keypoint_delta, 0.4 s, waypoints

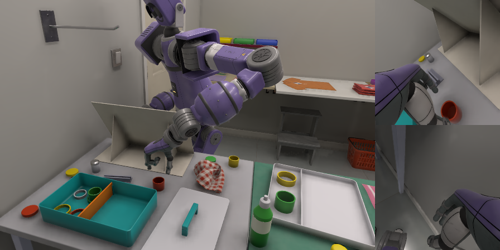R -224 704 1272, 40 92 4, -91 40 -8, 30, tips 15 24 124, 21 69 126, 4 69 125, -12 70 122. L -91 484 731, 0 100 0, 94 0 -35, 37, tips 15 -11 124, 15 -82 125, 6 -43 74, -10 -40 66. Base. Camera 1388, 1 40 92, 100 -2 0

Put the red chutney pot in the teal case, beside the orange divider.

R500500500t500500500i500500500m500499500r500500500 L501516500504499498495499503t500500500i499501500m499500500r500500500 B500500500
